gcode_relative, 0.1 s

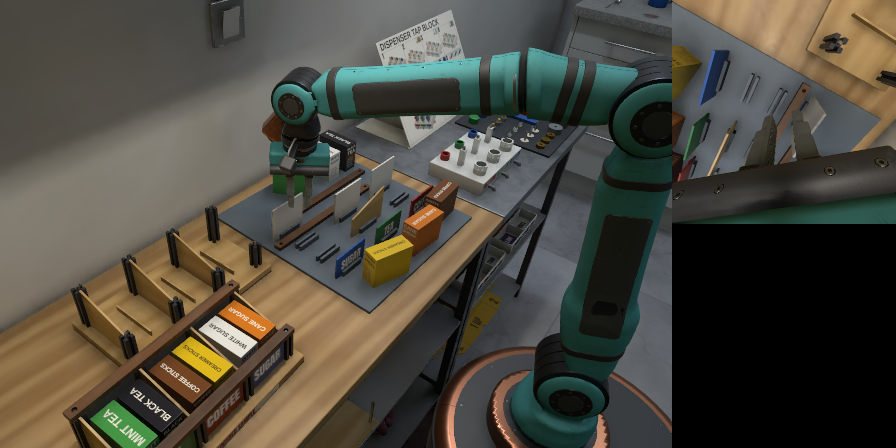R 626 220 136, 0 0 -100, 75 67 0, 20. Camera 20 881 780, 48 -62 -62, -77 -64 5

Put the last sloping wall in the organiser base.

G91 G1 X-8.9 Y-24.6 Z-2.3 A0.0 B0.1 C-6.8 S20.1
